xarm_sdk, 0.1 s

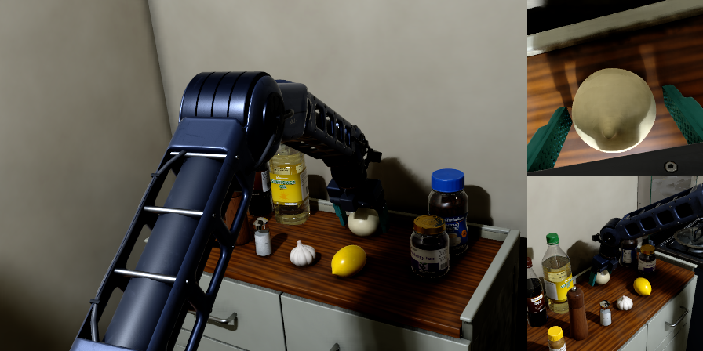R 709 731 27, 24 24 -94, 71 -71 0, 92. Camera 320 -448 643, 14 92 -36, 98 -19 -11
arm.set_servo_cartesian([708.5, 730.5, 27.5, 179.8, -20.0, 45.1])
arm.set_gripper_position(714)

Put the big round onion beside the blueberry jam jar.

arm.set_servo_cartesian([710.9, 732.6, 23.7, 179.8, -20.2, 45.1])
